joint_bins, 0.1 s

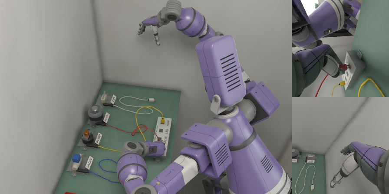R joints 154 15 -68 61 -110 99 -141, 608 -58 440, 12 -2 -99, 99 5 12, 96, tips 15 -12 123, 21 106 124, 4 106 125, -13 107 122. L joints 97 95 -82 131 147 -58 -157, 319 176 68, 45 -68 -58, 83 56 -2, 5, tips 15 -31 124, 16 -58 125, 6 -45 63, -10 -42 56. Torso joints 334. Base. Camera -248 847 1208, 51 -52 -68, -72 -69 0

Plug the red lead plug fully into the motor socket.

128 128 128 128 128 128 128 255 128 128 128 128 128 128 128 128 128 128 128 128 128 128 128 128 128 129 128 0 128 128 128 128 128 128 128 128 128 128 128 128 128 128 128 128
